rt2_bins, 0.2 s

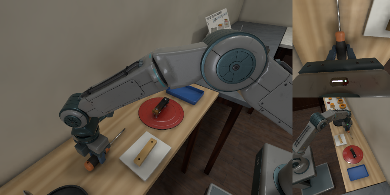R 647 254 15, 1 0 -100, -100 -5 -1, 33. Base. Camera 340 392 507, 44 -64 -63, -83 -55 -2

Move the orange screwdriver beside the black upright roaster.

0 128 128 128 128 128 128 203 128 128 128
